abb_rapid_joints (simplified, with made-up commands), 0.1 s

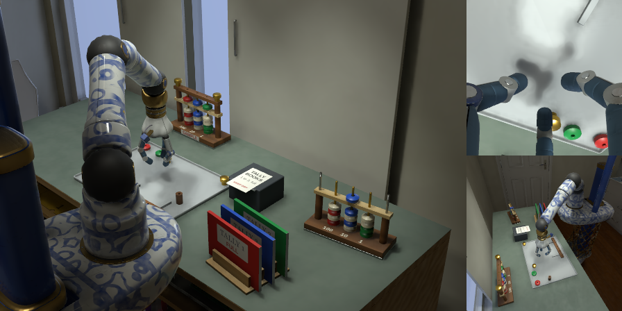R joints -54 58 -21 75 24 51 -61, 488 375 71, 0 1 -100, 4 100 1, 41, tips 0 -28 146, 25 14 146, -24 15 146. Torso joints 571. Base. Camera -578 -988 1029, 62 61 -49, 70 -72 -1
MoveAbsJ [-53.8,58.2,-21.4,75.1,23.9,50.9,-61.2], v10, fine, tool0;
g_MoveTo 40.5;
Set_thumb [0.0,-28.0,146.3];
Set_index [24.7,14.0,146.2];
Set_middle [-24.5,14.6,146.3];
Set_torso [570.7];
Set_base [0.0,0.0,0.0];

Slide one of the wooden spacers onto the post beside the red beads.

MoveAbsJ [-53.9,58.4,-21.5,74.7,23.8,51.0,-61.0], v20, fine, tool0;
Set_thumb [0.0,-27.2,146.3];
Set_index [24.6,13.8,146.2];
Set_middle [-25.0,14.4,146.4];
Set_base [0.0,5.0,0.0];
